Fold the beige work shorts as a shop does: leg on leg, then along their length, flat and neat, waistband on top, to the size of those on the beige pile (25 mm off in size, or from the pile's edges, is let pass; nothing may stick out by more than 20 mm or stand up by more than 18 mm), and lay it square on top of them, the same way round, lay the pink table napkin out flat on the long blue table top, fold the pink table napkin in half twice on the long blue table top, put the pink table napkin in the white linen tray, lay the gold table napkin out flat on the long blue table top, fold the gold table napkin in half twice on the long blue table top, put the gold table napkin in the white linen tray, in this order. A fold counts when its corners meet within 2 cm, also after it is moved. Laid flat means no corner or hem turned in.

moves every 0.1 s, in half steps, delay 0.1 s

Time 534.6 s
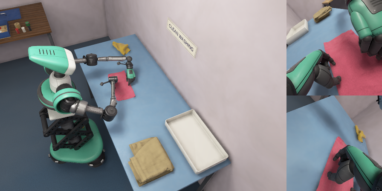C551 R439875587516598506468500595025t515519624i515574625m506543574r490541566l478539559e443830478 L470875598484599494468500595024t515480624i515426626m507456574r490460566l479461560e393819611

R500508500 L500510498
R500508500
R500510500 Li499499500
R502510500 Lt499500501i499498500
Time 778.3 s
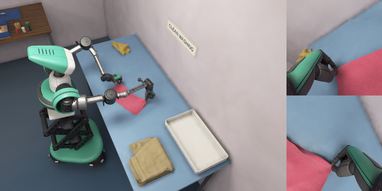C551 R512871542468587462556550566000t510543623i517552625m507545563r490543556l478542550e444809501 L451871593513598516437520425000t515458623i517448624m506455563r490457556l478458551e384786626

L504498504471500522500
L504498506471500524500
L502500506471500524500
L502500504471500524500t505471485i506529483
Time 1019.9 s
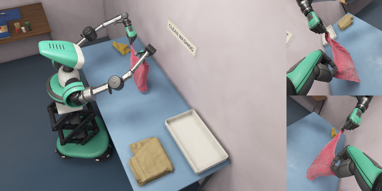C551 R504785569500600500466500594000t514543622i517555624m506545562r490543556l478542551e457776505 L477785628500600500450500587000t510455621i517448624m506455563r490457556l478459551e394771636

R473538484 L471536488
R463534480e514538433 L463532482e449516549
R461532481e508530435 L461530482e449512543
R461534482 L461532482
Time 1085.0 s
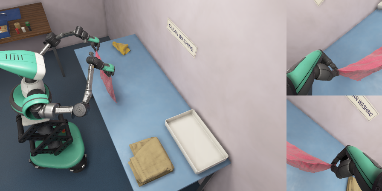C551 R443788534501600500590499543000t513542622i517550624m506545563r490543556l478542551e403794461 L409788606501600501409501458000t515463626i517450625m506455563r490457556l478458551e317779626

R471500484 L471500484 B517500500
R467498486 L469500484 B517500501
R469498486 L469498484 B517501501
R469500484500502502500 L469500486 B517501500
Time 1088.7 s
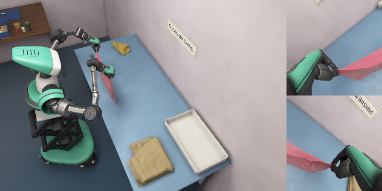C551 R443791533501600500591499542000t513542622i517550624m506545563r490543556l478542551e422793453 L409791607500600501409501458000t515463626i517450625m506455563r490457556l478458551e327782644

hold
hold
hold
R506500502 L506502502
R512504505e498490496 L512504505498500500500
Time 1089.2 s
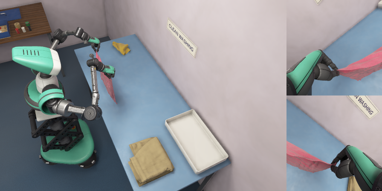C551 R443791533501600500591499542000t513542622i517550624m506545563r490543556l478542551e422793453 L409791607500600501409501458000t515463626i517450625m506455563r490457556l478458551e327782644

R519510509e495484490 L519510509
R525514510 L525516512
R531520512500502500500 L529520516
R533526514 L531526516
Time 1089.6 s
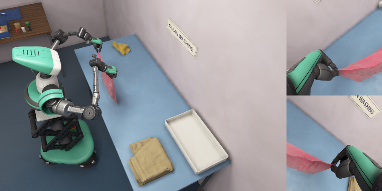C551 R448793535501600500591499542000t513542622i517550624m506545563r490543556l478542551e422791452 L413793609500600500409500458000t515463626i517450625m506455563r490457556l478458551e328783643

R531530514 L531530516
R529532512 L529532514
R527534512 L527534512
R527534512 L527534512
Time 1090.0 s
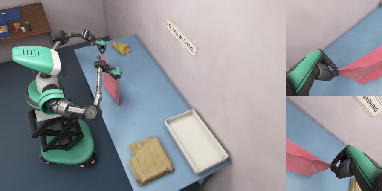C551 R454800537500600500591500542000t513542622i517550624m506545563r490543556l478542551e423794454 L420800612500600500409500458000t515463626i517450625m506455563r490457556l478458551e330786643

R527534512 L527536512
R527534512 L527536514
R527536512 L525536514
R527536510 L527534512
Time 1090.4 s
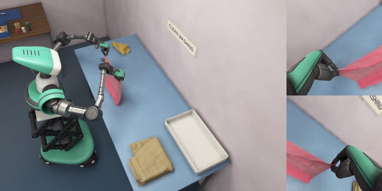C551 R460807540500600500591500542000t513542622i517550624m506545563r490543556l478542551e423797455 L426807615500600500409500458000t515463626i517450625m506455563r490457556l478458551e332789643

R529532512 L527534512e508506497
R529532512 L527532512
R529532512 L529530514
R529534514 L529534514
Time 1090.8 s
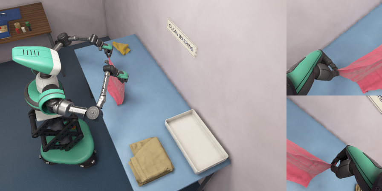C551 R466814542500600500591500542000t513542622i517550624m506545563r490543556l478542551e424800456 L431814617500600500409500458000t515463626i517450625m506455563r490457556l478458551e334791643

R529534514 L529534514
R529532512 L529532514
R527532512 L527534512
R527532512 L527532512
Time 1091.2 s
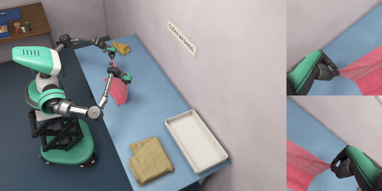C551 R472821545500600500591500542000t513542622i517550624m506545563r490543556l478542551e424803459 L437821620500600499409500458000t515463626i517450625m506455563r490457556l478458551e337794642

R529532514 L527534512
R529534514 L529534514
R527536512 L529534512
R527534512 L527534512
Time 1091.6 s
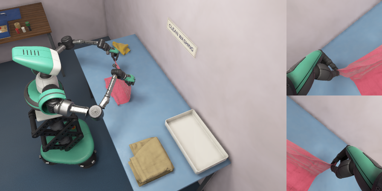C551 R479829548500600500591500542000t513542622i517550624m506545563r490543556l478542551e425805462 L444829623500600500409500458000t515463626i517450625m506455563r490457556l478458551e341797640

R525534512 L525534512
R525534512 L525536512
R523532511 L523532511
R521526509 L521526509e512504493
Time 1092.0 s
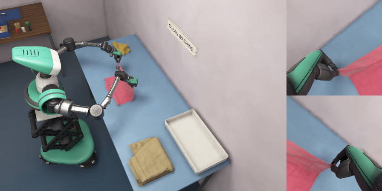C551 R484836551500600500591500542000t513542622i517550624m506545563r490543556l478542551e425808466 L449836626500600500409500458000t515463626i517450625m506455563r490457556l478458551e344800638

R514520505 L514520507
R508516503 L508514503
R504506504 L504506502
hold
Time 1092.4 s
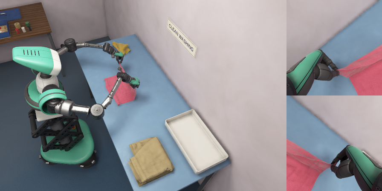C551 R487841552500600500591500542000t513542622i517550624m506545563r490543556l478542551e425810468 L452841627500600500409500458000t515463626i517450625m506455563r490457556l478458551e347801637

hold
hold
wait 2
R502500500 L502500502
R504500502500500498500 L504500502502502498500
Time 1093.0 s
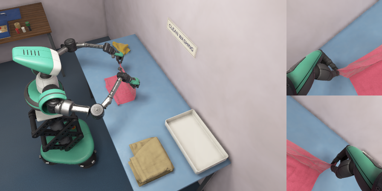C551 R487841552501600500591499542000t513542622i517550624m506545563r490543556l478542551e425810468 L452841627501600500409500458000t515463626i517450625m506455563r490457556l478458551e347801637

R508500503502500498500 L508500503
R512498505502500496500 L510498507502500496500
R514498507502500496500 L515498509502500496500
R517500509502500496500 L515500509504500496500
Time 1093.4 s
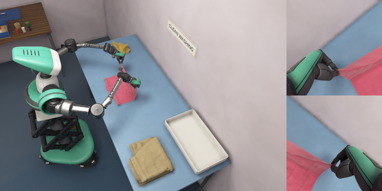C551 R489841553502600501591498542000t513542622i517550624m506545563r490543556l478542551e425810469 L454841628502600501409502458000t515463626i517450625m506455563r490457556l478458551e347801636

R517500509504498496500 L517500509504500494500
R517500509504498494500 L517500509
R517498509502500494500 L517498509502500496500
R517498509502500496500 L517498509504500494500
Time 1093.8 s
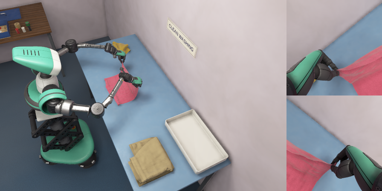C551 R493841555506600503590494542000t513542622i517550624m506545563r490543556l478542551e425810471 L458841630506600502409506459000t515463626i517450625m506455563r490457556l478458551e349802635

R519498509504500494500 L517498509504500494500
R516500507504500494500 L517500509504500494500
R516500507504500494500 L516498507504500494500
R516500507504500494500 L516500507504500494500
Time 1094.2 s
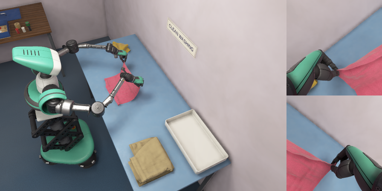C551 R497841557510599505590489542000t513542622i517550624m506545563r490543556l478542551e425810473 L462841632510599505410511459000t515463626i517450625m506455563r490457556l478458551e351802634

R519500509504500494500 L517500509504500494500
R517500509502500494500 L517500509504500494500
R517498509501500492500 L516498507502500494500
R516498507503500492500 L516500507502500494500
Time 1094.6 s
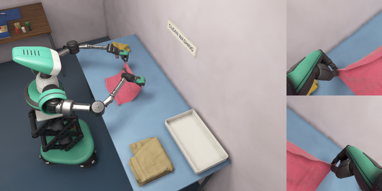C551 R501841559514599507589484542000t513541622i517549624m506545563r490543556l478542551e425811475 L466841634514599507410516459000t515463626i517450625m506455563r490457556l478458551e352803633

R516498507 L516500507504500494500
R512500505502500496500 L514500505504500494500
R508498505502500496500 L510498503
R506500502 L506498504
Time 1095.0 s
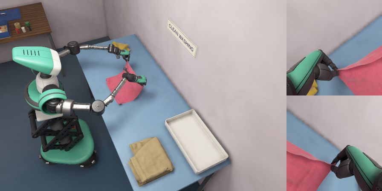C551 R504841560518598508589480542000t513541622i517549624m506545563r490543556l478542551e425811477 L470841635518598509411520460000t515463626i517450625m506455563r490457556l478458551e354804631

R504498502 L502498502500500498500
hold
hold
hold
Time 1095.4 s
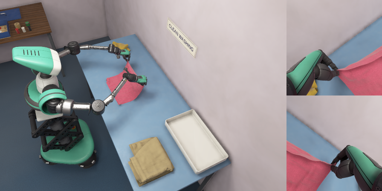C551 R505841561518598509589480542000t513541622i517549624m506545563r490543556l478542551e425811478 L470841636519598509411521460000t515463626i517450625m506455563r490457556l478458551e354804631

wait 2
B502500500
B507500500
B515500500
B520500500
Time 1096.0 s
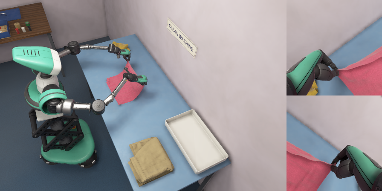C551 R506840561519598509589479542000t513541622i517549624m506545563r490543556l478542551e426811478 L471840636520598509411521460000t515463626i517450625m506455563r490457556l478458551e355804632

B520500500
B515500500
hold
hold
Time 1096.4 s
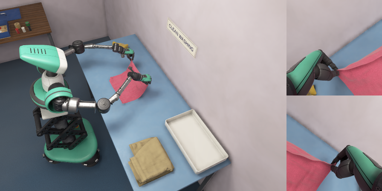C551 R514842565518598508589480542000t513541622i517549624m506545563r490543556l478542551e433811482 L479842640519598509411521459000t515463626i517450625m506455563r490457556l478458551e362804635

hold
hold
hold
hold
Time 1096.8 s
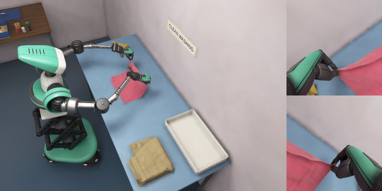C551 R513840564519598509589479542000t513541622i517549624m506545563r490543556l478542551e433811482 L478840639519598509411521460000t515463626i517450625m506455563r490457556l478458551e362804635

hold
hold
hold
hold
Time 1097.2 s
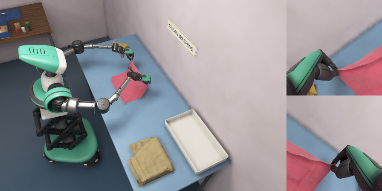C551 R513841564519598509589480542000t513541622i517549624m506545563r490543556l478542551e433811482 L478841640519598509411521460000t515463626i517450625m506455563r490457556l478458551e362804635

R498500498 L496500498
R494502496498500502500 L490502495498498502500
R488502495498498504500 L481502491498498504500
R484502493498498506500 L475502490496498506500
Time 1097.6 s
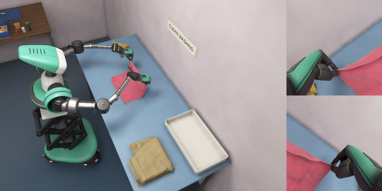C551 R512841564518598508589481542000t513541622i517549624m506545563r490543556l478542551e433811481 L477841639518598508411520459000t515463626i517450625m506455563r490457556l478458551e361804635

R479504489496498506500 L471504486497496508500
R477506489497496508500 L469506484497496508500
R475508488497496508500 L467506484497496508500
R473508486497496508500 L467506484496496506500
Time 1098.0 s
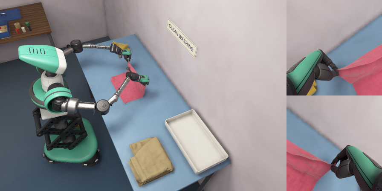C551 R508842562512599506589486544000t513542622i517549624m506545563r490543556l478542551e433812479 L470842636513599507411515456000t515463626i517450625m506455563r490457556l478458551e359804638

R471508486498498504500 L467508482
R471508486500500500500 L467510482
R467508484502500498500 L465510482502500498500
R467510482502500496500 L467508482e469498518
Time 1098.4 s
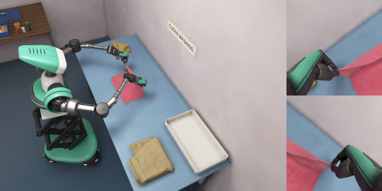C551 R502844559511599506588488545000t513542622i517549624m506545563r490543556l478542551e433813473 L463844632511599506412513455000t515463626i517450625m506455563r490457556l478458551e354805641

R467510480502500496500 L467510484502500496500
R467512482502500496500 L469510482502500496500
R467512482504500496500 L467514482502500496500
R467512484504500496500e489504461 L467512484502500494500
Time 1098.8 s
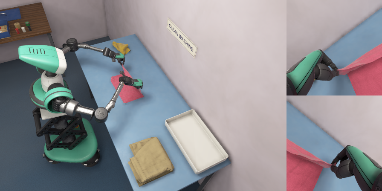C551 R496846556514599507588485545000t513542622i517549624m506545563r490543556l478542551e431816465 L457846629514599507412516455000t515463626i517450625m506455563r490457556l478458551e348806644

R467514482504500494500 L467514484504500494500
R467516482503500492500 L469516482505500492500
R467520484505498490500 L469518482505500490500
R469520484505500490500 L469520484505500490500
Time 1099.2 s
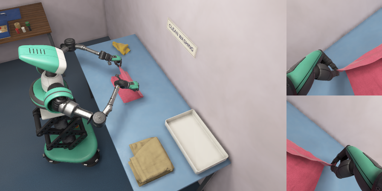C551 R488850552520597510587478544000t513541622i517549624m506545563r490543556l478542551e429818457 L450850625520597510413523455000t515463626i517450625m506455563r490457556l478458551e342808647

R473520486505500492500 L473520488505500492500
R477518487504500494500 L477518489504500494500
R483514491502500494500 L483514491504500494500
R488508495502500496500 L488510493
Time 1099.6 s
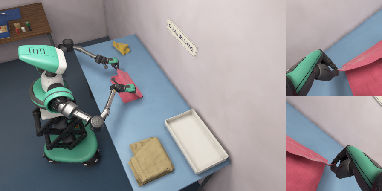C551 R483854549526596513585471544000t513541622i517549624m506545563r490543556l478542551e425820450 L445854623526596513415530456000t515463626i517450625m506455563r490457556l478458551e337810648

R494504496
R498500498 L498500500
hold
hold
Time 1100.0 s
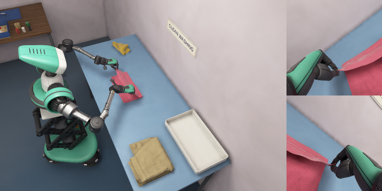C551 R482855548527595514585470544000t513541622i517549624m506545563r490543556l478542551e424821449 L444855622527595514415531457000t515463626i517450625m506455563r490457556l478458551e335811649

hold
R498502498502500498500 L496502498500500498500
R496506496 L494506496502500496500
R492510495502500496500 L490512495504500494500
R488512495502500494500 L488516493504500494500
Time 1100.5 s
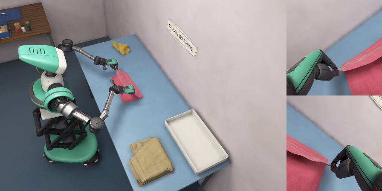C551 R481855548528595515584468543000t513541622i517549624m506545563r490543556l478542551e424821448 L443855622529595515416533457000t515463626i517450625m506455563r490457556l478458551e335812649

R486514493503500492500 L485518491505500492500
R485514491505500490500 L483520489505500490500
R485516489505500490500 L481522489507500488500e488510501
R485516491505500490500 L483524489507500488500
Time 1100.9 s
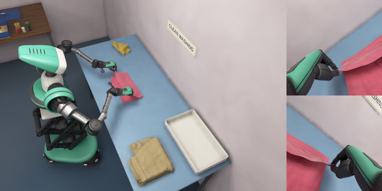C551 R479858547533593517582463543000t513541622i517549624m506545563r490543556l478542551e422823445 L441859620534592518418539458000t515463626i517450625m506455563r490457556l478458551e332814649

R486514493505500490500 L485524491507500486500
R487512491505500490500 L485526491507500486500
R490510493507500488500 L485526491507500486500
R492510493507500488500 L487526489509500483500
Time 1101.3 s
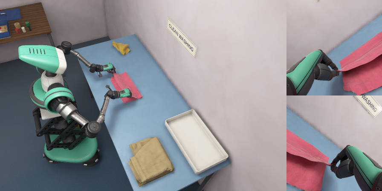C551 R476861545541589521579454541000t513541622i517549624m506545563r490543556l478542551e419825441 L437865618544587523423550460000t515462626i517450625m506455563r490457556l478458551e330817649

R492510493507500486500i506471482 L489526491509500481500
R490510493507500486500e489506489 L491528491509500481500
R490510495507500488500e491504491 L492526493509500485500
R492508497505500490500 L494522494507500490500
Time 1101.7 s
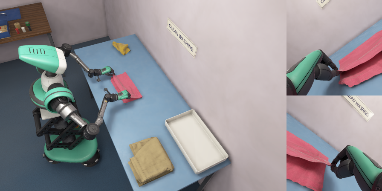C551 R475863544549584525574445538000t513541623i517549624m506545563r490543556l478542551e416827439 L436869617554580528429561463000t515462626i517449625m506455563r490457556l478458551e328823647

R496506496505500492500 L496516496505500492500
R496504498504500494500 L498512498504500494500
R498502498502500496500 L498506498502500496500
R498500500
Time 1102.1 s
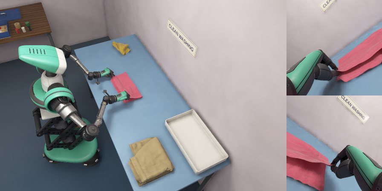C551 R474864543554579528570439536000t513541623i517549624m506545563r490543556l478542551e415828438 L435873616559575531434567466000t515462626i517449625m506455563r490457556l478458551e328826646

L500500500
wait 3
L498500498
R498500498502500498500 L496500498
R494502496 L494500496
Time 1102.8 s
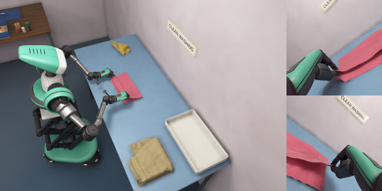C551 R474864543555579528570439536000t513541623i517549624m506545563r490543556l478542551e414828437 L435873616560574531434567466000t515462626i517449625m506455563r490457556l478458551e328826646

R492504495502500498500 L492500495
R492504495502502496500 L490500493
R490504495 L488500495
R488506495502500496500 L486502495
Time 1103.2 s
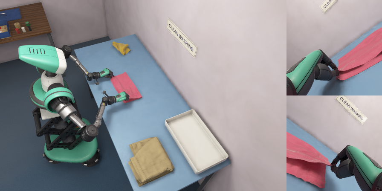C551 R472865543556578529569437535000t513541623i517549624m506545563r490543556l478542551e413829437 L434873615560574531434567466000t515462626i517449625m506455563r490457556l478458551e328827646

R490506495 L486502495
R488506495502500498500 L488500495e496492504
R488506495502500496500 L488500497
R490508497 L488500499
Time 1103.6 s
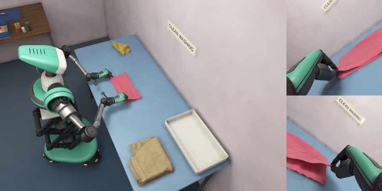C551 R470866541558576530568435534000t513541623i517549624m506545563r490543556l478542551e412829436 L430874614560574531434567466000t515462626i517449625m506455563r490457556l478458551e326826646

R492508497502500498500 L488502499
R494504498 L492500499
R496502498 L494500500
L496500500
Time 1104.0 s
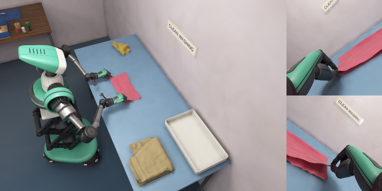C551 R468868541559574531566433534000t513541623i517549624m506545563r490543556l478542551e411830435 L428874614560574531434567466000t515462626i517449625m506455563r490457556l478458551e325826647

hold
R500500500
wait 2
R500502500
R500504500500500498500 L500498500498500500500
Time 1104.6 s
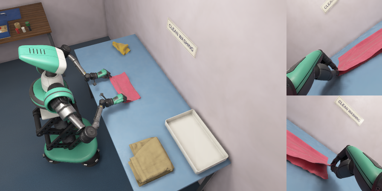C551 R468868541560574531566433534000t513541623i517549624m506545563r490543556l478542551e411830435 L428874614560574531434567466000t515462626i517449625m506455563r490457556l478458551e325826647

R500506500
R498508500
R498512500 L500500500
R500514500
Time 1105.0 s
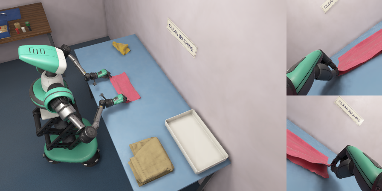C551 R468869541560574530566433534000t513541623i517549624m506545563r490543556l478542551e411831435 L428874614559575530434567465000t515462626i517449625m506455563r490457556l478458551e325826647

R500514500
R500514500
R500512500 L500500500
R500510500
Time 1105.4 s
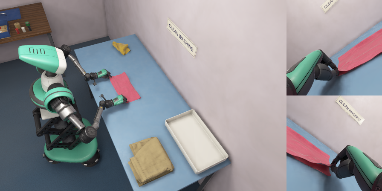C551 R468872541560574530566433534000t513541623i517549624m506545563r490543556l478542551e410832436 L428874614559574530434567465000t515462626i517449625m506455563r490457556l478458551e325826647

R500508500
R500506500
hold
hold
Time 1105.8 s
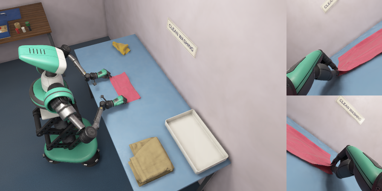C551 R468874541560574530566433534000t513541623i517549624m506545563r490543556l478542551e410833436 L428874614559574530434567466000t515462626i517449625m506455563r490457556l478458551e325826647

hold
Rt506527487i505474485r500500501l500500501 L500498500t504463482i506531482m500500501r500500501
R498496500t504515494i502487493m500501503r500498503l500500503 L500496500t503476490i504519491m500501505r500501502l501502502
R498494500t503498500i499505500m500497506r500498506l500499505 L500492500t501496497i500499498m500501509r500501505l500501504
R500492498500498502500t501495502i498508502m500500508r500498509l501498504 L498490500t501498499i500498500m500499508r500502505l500502505
R498492498t499488502i494514502m500500506l500499503 L496490500t500503499i499492500m500500506
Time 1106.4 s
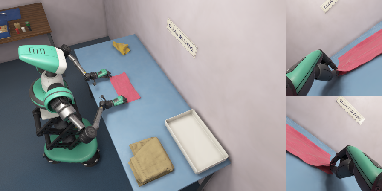C551 R468874541560574531566433534000t515541623i521550624m506544566r490541559l478541553e410833436 L428873614559575530434567466000t515462625i517449625m506456568r490458558l478460553e325826647

R494494496t501484501i494517500m500501505 L496492500502502500500t500511499i498485500m500500504r500500502l500500502
R492496495t500490500i497510499l500500502 L494496498t500513499i498485499m500501502r500500502l501500502
R490498493t500496500i499504500 L490498497t500509500i499492500r500500502
R490498493 L488500497t500503501r500500502l501500502
